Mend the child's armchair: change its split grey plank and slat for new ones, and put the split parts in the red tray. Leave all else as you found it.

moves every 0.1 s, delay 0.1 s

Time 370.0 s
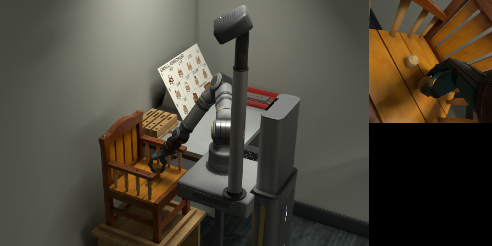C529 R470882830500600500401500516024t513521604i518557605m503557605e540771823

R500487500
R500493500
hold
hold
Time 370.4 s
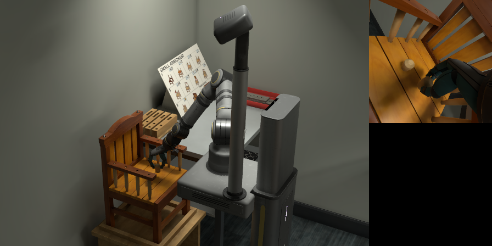C529 R470877830500600500401500516024t513521604i518557605m504557605e541766821

hold
R499487504
R498473509
R496456515500501500500
R495447519
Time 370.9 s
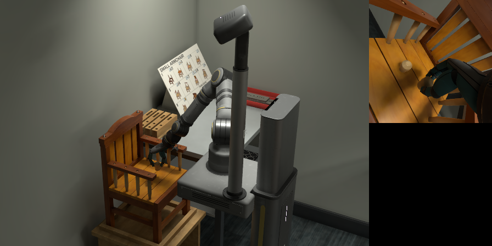C529 R469873831500600500401500516024t513521604i518557605m504557605e541763819

R493440522
R492438524t501510498m500496498
R490438526500499500500t502511498i499493498
R488438528500497500500t502512497i499492498m500495498
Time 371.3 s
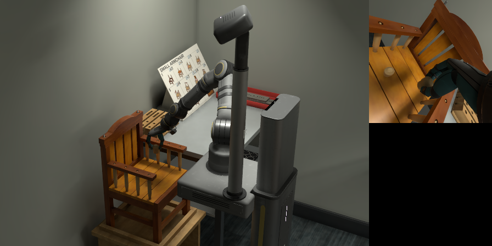C529 R467853838500600500401500517024t513521604i518557605m504557605e544752812

R486440530499495500500t502513497
R484442532499492500500t501513497
R480445535500488500500
R476448538500485501500t500511498i500493498m500496499
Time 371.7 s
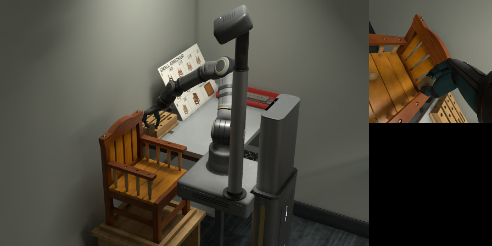C529 R462831848500600500401500511023t514521604i518557605m503556605e544747807

R473455540500482501500t500512497i500492498
R472462542500480500500t500513497
R473476538500482500500
R475489534500486500500
